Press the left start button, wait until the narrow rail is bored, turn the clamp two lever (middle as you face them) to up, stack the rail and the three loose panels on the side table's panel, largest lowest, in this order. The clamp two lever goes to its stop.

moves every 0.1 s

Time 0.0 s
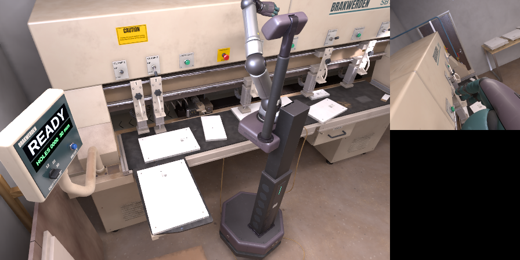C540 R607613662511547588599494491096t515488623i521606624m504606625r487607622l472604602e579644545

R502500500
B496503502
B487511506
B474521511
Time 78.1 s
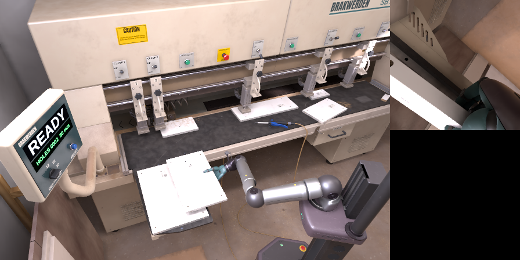C540 R521816524410471466471596496014t514534624i520563626m505563626r487562622l472557609e586782455

hold
hold
R501497500497500503500
hold
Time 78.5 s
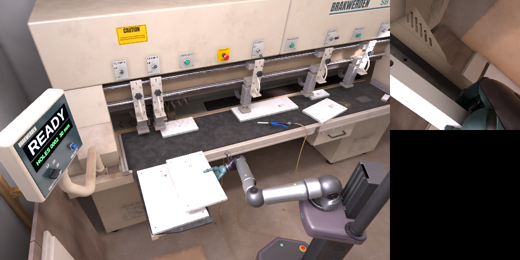C540 R521817524410471467471596495014t514534624i520563626m505563626r487562622l472557609e586782455

R500497499
R493501496498500501500t502529488m500481491
R486506492498500500500
R481510490498500498500
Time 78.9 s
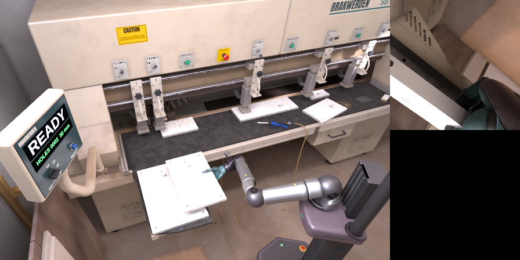C540 R520817524410471467472596494014t514534624i520563626m504563626r487562622l472557609e586782455

R481512490499500497500
R486511492500500493500
R491510495501499489500
R496509497501499486500
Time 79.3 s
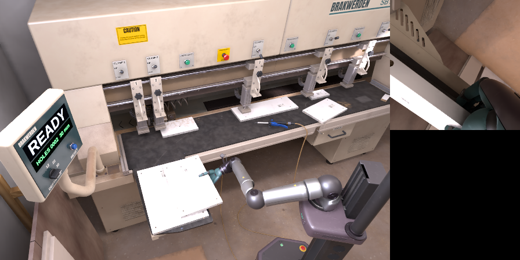C540 R514822521408480466481598495014t514534624i520562626m504562626r487561622l472557609e586782453

R499509499502499485500
R501507500501500488500
Rt504531487i500481492m501484492l500498499
hold
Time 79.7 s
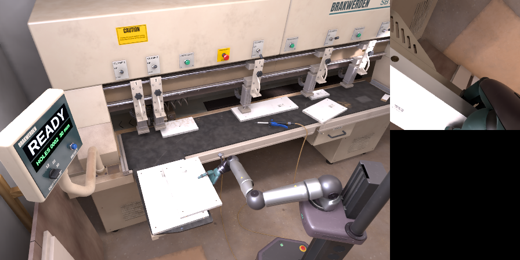C540 R514826520406494465494600498012t513533624i520560625m504560625r487560622l472559610e586783452

R501499500
hold
hold
R501500500501500497500t502517495i501491497m499492497r500498499l500498500
Rt500501500i500500501m500499500r500499500l499500500
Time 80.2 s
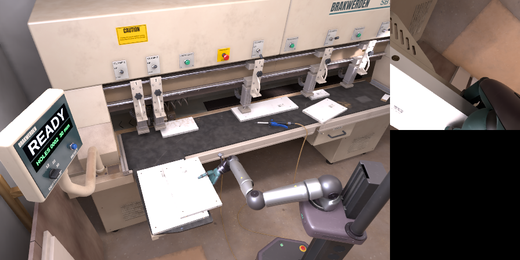C540 R514826520406495466496600499013t513532625i520560625m505560625r487561622l472559610e586783452

Rt500498500i500502500m500502500r500502500l500502500
R501499500500500499500t500496500i499504500m501504500r500504500l499504500
Rt501490499i500510499m500509499r500511500l500513499
Ri501511499m500510499r501510499l500510500
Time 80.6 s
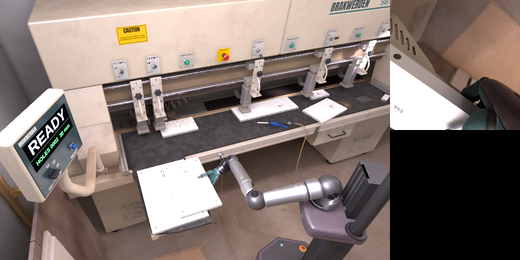C540 R514826520406497466497600499027t514526624i519568625m505567625r487568622l471568609e586783452

Rt501495500i501505500m499506500r501506499l501509500
Rm499501500l501503500
R510499503r500499500
R524498508500500499500t501501500i501499500
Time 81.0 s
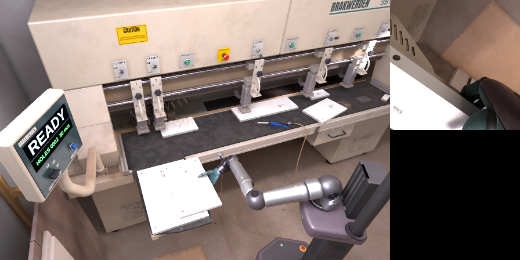C540 R514826521406497465497600499033t514523624i520571625m504571625r488572621l472573609e586783452

R538498513500500498500
R547497516501499498500
R545494514502499495500
R536490508503498491500
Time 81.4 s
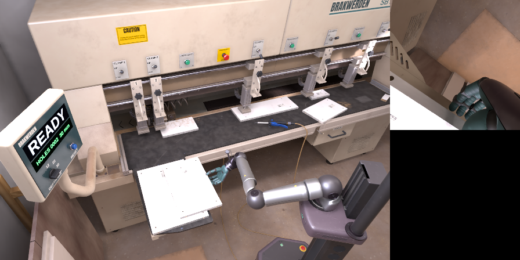C540 R527826525406500465500600500032t515523624i521570625m504570625r488571621l473573609e587784454

R523485500505498486500
R512481492507498481500
R501480488508498478500
R490483486508498477500
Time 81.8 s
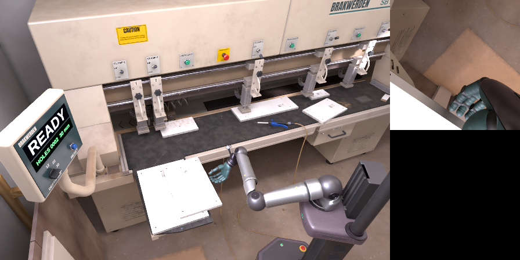C540 R532821524409522464521597508032t515523624i521570625m504570625r488571621l473573609e586782451

R480487487508499478500
R472492487508500478500
R467494487508500479500
R461496485508500481500m500499501
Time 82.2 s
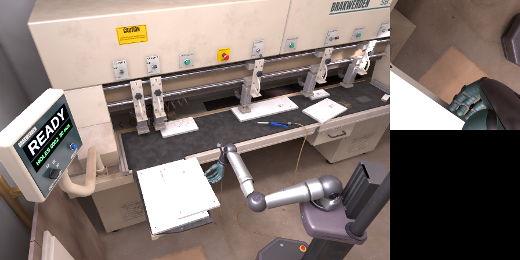C540 R526819520417544466541590516033t515523624i521571625m504571625r488571621l473573609e586780447

R459497485506500485500
R457498484504500490500e498493507
R457499485502500495500
R458499485501500497500
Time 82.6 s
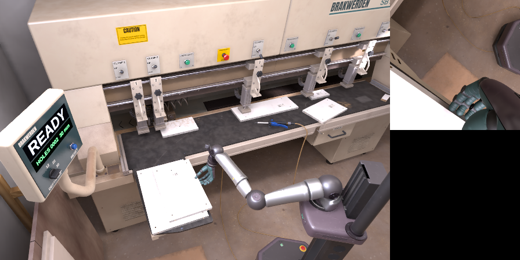C540 R511819515425558469554581522033t515523624i521570625m504572626r488571621l473573609e585778449

R464499486m500497500
R470499489
R486495494499500503500m500496499
R506487501498500507500
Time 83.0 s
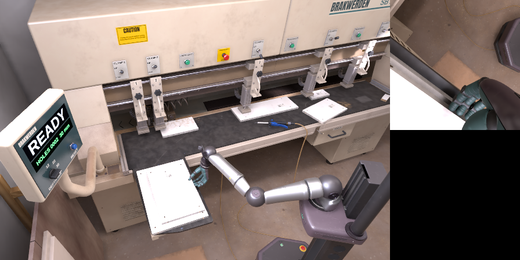C540 R503819512425559470554581522033t515523624i521570625m504572626r488571621l473573609e584775451

R524479507496500511500m500495499
R536474512495500513500
R541472514495500514500m500501500
R541471514495500514500m500502500e499496496
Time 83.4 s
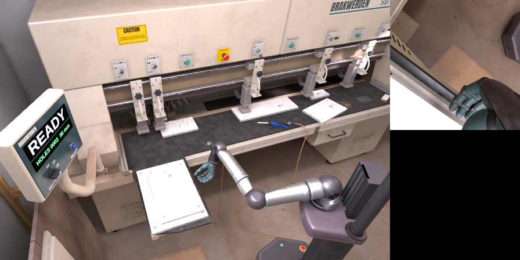C540 R513810515418546467543589517031t515523624i521570625m504569625r488571621l473573609e585774447

R535476512496500512500
R523485508497500508500m500501500
hold
hold
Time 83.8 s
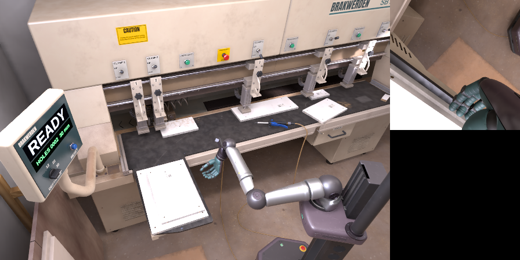C540 R520805518414538466535593514032t515523624i521570625m504570625r488571621l473573609e584773446

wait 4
R501499501
R502498501
hold
hold
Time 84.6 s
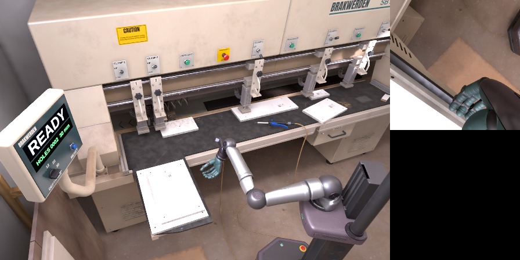C540 R520805518414538465535593514032t515523624i521570625m504570625r488571621l473573609e584773447

hold
hold
R513507501496506503500t500488500i500512500m500512500r500512500l500512500
R524516501492512507500t500476500i500524500m500521500r500520501l499522498
R534523500488517509500t500470500i500530500m500531501r500532500l498528493
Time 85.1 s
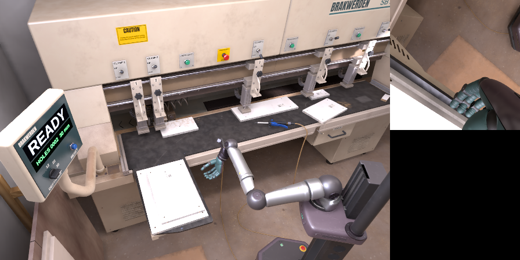C540 R523807519411534469533594509053t515513625i521582626m504581626r488581622l472585610e585774445

R537526498487519510500i500522499m500525499r500524500l500519493
R536527498486520510500t500486498m500516499r500515499
R534527496486520510500i500504498
R532526496486520510500
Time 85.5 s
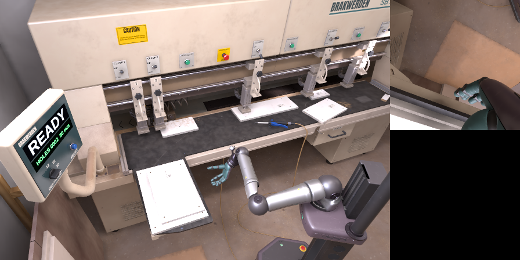C540 R533815519403520484522597489096t515489623i521601626m504606625r487606622l472604603e586775439

R530524494486519509500r500501500
R527523493485519509500t500499500
R524522492485519509500e502497487
R522520491484520509500
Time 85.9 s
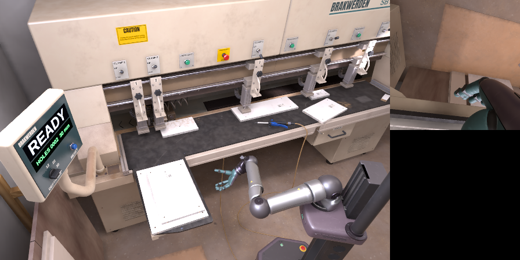C540 R541821518401511501510595472096t515488623i521601626m504606625r487607622l472604602e587775435

R519518490484520508500
R517516488484519507500
R514515488484519507500
R511513486484519507500
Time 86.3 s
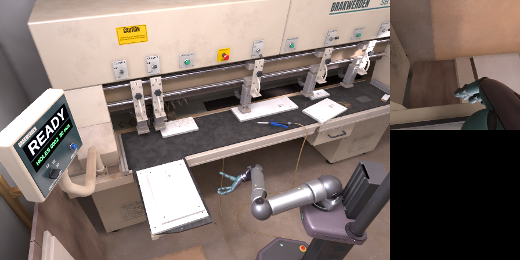C540 R547827515403503523492588453096t515488623i521601626m504606625r487607622l472604602e587771431

R509511486484520506500
R506509484483520505500
R504506483483519504500
R501503483482519504500
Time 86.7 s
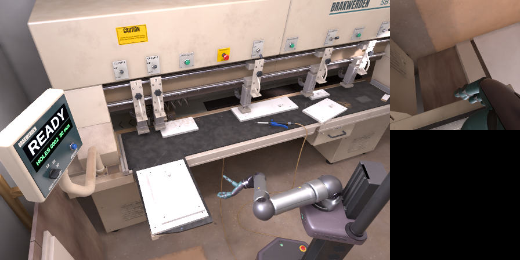C540 R550830511410504544475578442096t515488623i521601626m504606625r487607622l472604602e588763427

R499500483482519503500
R497498484482519502500
R495495485482519502500
R494492486482519501500
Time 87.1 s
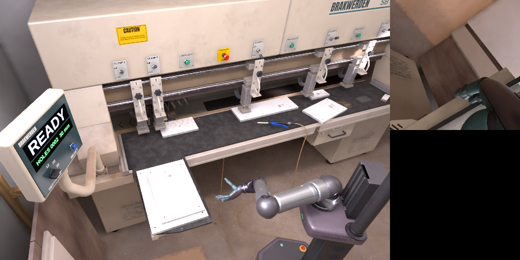C540 R549831506421512560460564435096t515488623i521601626m504606625r487607622l472604602e589752423

R493489487481518500500
R492486489481518500500
R491484492480518499500
R491481496480517499500
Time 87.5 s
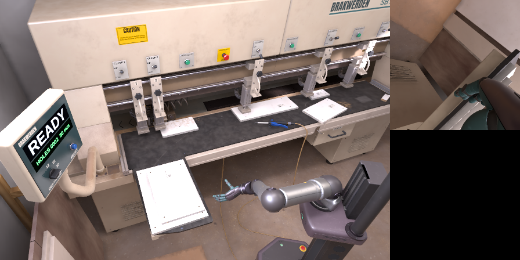C540 R547828503434526571447551432096t515488623i521601626m504606625r487607622l472604602e593737421

R492479499479517498500
R494477504479516498500
R495475508479515499500
R498473515478514499500
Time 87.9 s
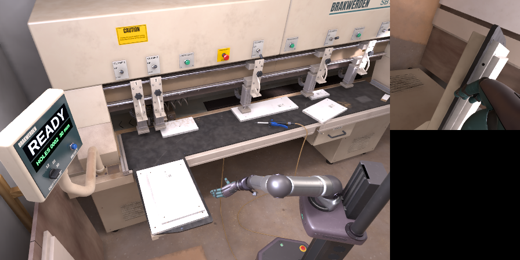C540 R545822503448544573436537433096t515488623i521601626m504606625r487607622l472604602e597720428

R500472520477513499500
R503471527477513499500
R506470533476512500500e520460555
R510471540476510501500
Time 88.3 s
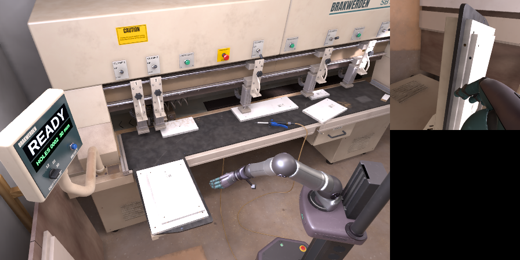C540 R545815509458560568428523435096t515488623i521601626m504606625r487607622l472604602e602704444

R514471545475509502500
R518472551475507503500
R520474552476506503500
R516481539482504502500
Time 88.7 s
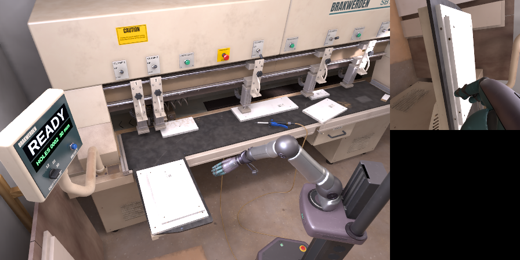C540 R550805525463578551421502439096t515488623i521601626m504606625r487607622l472604602e608697463

R511490522
hold
hold
R501499500
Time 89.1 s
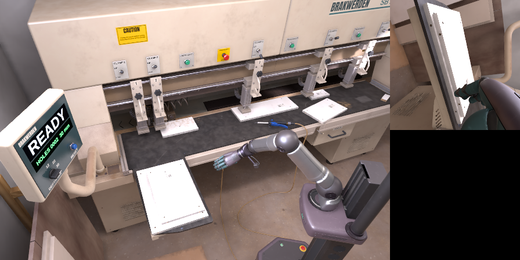C540 R552803530464582544420496440096t515488623i521601626m504606625r487607622l472604602e609697468

hold
hold
B504498498
B511496495
B520494492
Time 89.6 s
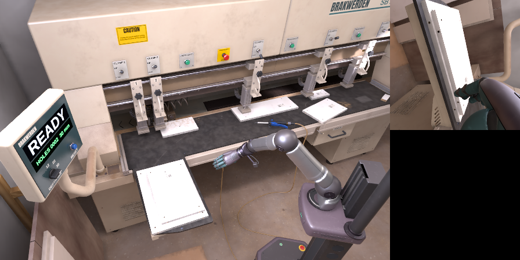C540 R550803533464582545419496441096t515488623i521601626m504606625r487607622l472604602e608697470

B529491489
B537489485
B544486482
B549484480
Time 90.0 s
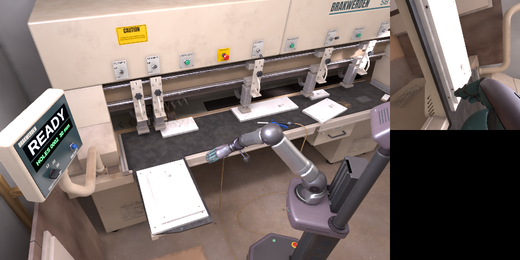C540 R539803546466582546417496445096t515488623i521601626m504606625r487607622l472604602e594697480

B554483479
B559482477
B562480475
B565478474
